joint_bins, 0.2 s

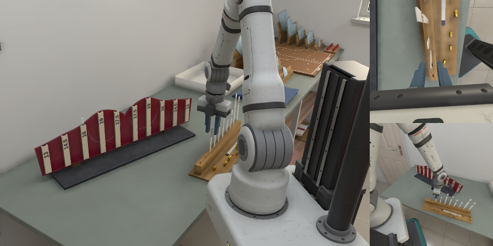R joints 92 24 127 0 29 -140, 42 -412 144, 0 -1 -100, -74 67 -1, 22. Torso joints 532. Base. Camera 461 682 768, -25 -85 -46, -97 26 4

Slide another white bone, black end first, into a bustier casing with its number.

128 128 128 128 128 128 1 128 128 128 128
